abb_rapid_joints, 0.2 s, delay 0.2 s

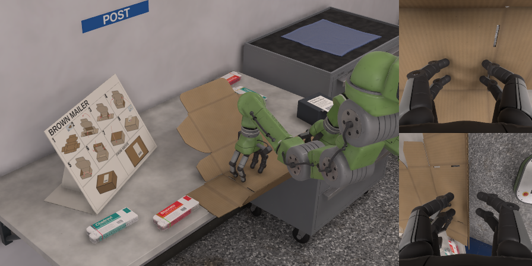R joints -31 -36 58 99 126 119 -15, 433 -55 106, 46 1 -89, -89 -1 -46, 42, tips 18 -29 146, 18 29 146, -18 29 147, -18 -29 147. L joints -14 20 31 51 136 126 60, 582 69 18, 1 0 -100, 0 100 0, 60, tips 18 38 147, 18 -38 147, -18 -38 147, -18 38 147. Torso joints 746. Base. Camera -581 1275 1161, 65 -56 -51, -65 -76 0
T_ROB_R: MoveAbsJ [-30.8,-36.4,58.0,99.3,126.2,119.0,-14.8], vmax, fine, tool0;
T_ROB_R: g_MoveTo 42.0;
T_ROB_R: Set_thumb [18.3,-28.7,146.3];
T_ROB_R: Set_index [18.4,29.3,146.4];
T_ROB_R: Set_middle [-18.4,28.8,146.6];
T_ROB_R: Set_ring [-18.4,-29.4,146.6];
T_ROB_L: MoveAbsJ [-14.3,19.8,30.6,51.0,135.8,125.8,60.0], vmax, fine, tool0;
T_ROB_L: g_MoveTo 60.3;
T_ROB_L: Set_thumb [17.9,38.2,146.7];
T_ROB_L: Set_index [18.4,-38.1,146.6];
T_ROB_L: Set_middle [-18.4,-38.1,146.6];
T_ROB_L: Set_ring [-18.4,38.0,146.6];
Set_torso [746.3];
Set_base [0.0,0.0,0.0];

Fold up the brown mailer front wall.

T_ROB_R: MoveAbsJ [-31.8,-35.4,53.5,99.7,128.7,113.3,-10.4], vmax, fine, tool0;
T_ROB_R: g_MoveTo 23.5;
T_ROB_R: Set_thumb [18.3,-19.3,144.6];
T_ROB_R: Set_index [18.4,16.4,144.0];
T_ROB_R: Set_middle [-18.4,16.0,144.2];
T_ROB_R: Set_ring [-18.4,-16.5,144.2];
T_ROB_L: MoveAbsJ [-14.3,19.9,29.6,50.6,136.4,124.7,60.3], vmax, fine, tool0;
T_ROB_L: g_MoveTo 59.8;
T_ROB_L: Set_thumb [18.6,37.8,146.9];
T_ROB_L: Set_index [18.4,-37.7,147.4];
T_ROB_L: Set_middle [-18.4,-37.6,146.5];
T_ROB_L: Set_ring [-18.4,38.9,147.5];
